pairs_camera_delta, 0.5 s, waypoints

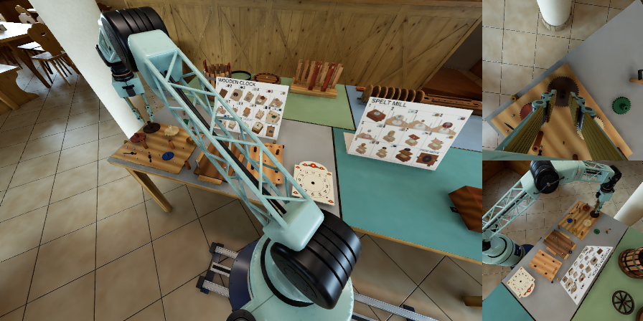R -572 -255 975, 0 64 77, 88 -37 30, 34. Base. Head -30 50. Camera 671, 0 -64 -77

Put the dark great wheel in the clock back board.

position x=+0 y=+20 z=+24 rotation rx=+0.6 ry=+0.0 rz=+0.0 | base forward=+0 left=+0 turn_left=+0.0
